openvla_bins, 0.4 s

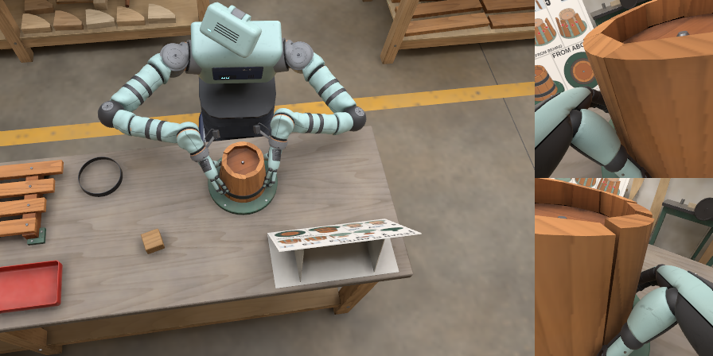R -150 1 1663, 47 33 82, 15 88 -44, 81, tips 10 -18 100, 20 92 103, 4 89 105. L -18 -18 1682, -48 48 74, -24 -88 41, 81, tips 11 18 100, 18 -91 103, 3 -89 105. Base. Camera 2381, 4 -45 -89

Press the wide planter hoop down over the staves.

129 129 130 131 134 126 255 128 128 128 127 127 128 128 128 128 128 128 128 131 134 126 255 128 128 128 128 129 128 128 128 128 128 128 128
